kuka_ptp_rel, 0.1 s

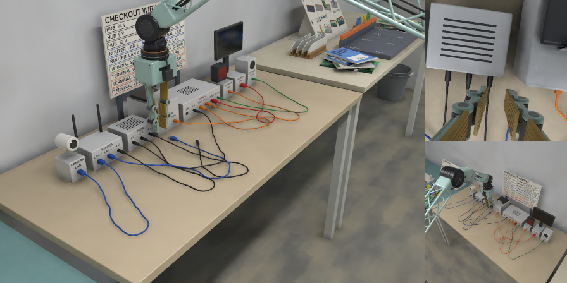R joints -14 63 63 0 54 13, 1009 244 875, 1 0 -100, 1 -100 0, 31. Torso joints 162. Base. Camera -14 1279 1567, 54 -70 -47, -80 -60 -1

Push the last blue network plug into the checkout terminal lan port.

PTP_REL {A1 0.51, A2 -0.74, A3 2.05, A4 -0.01, A5 -1.24, A6 -0.51}
GRIP(54.4)
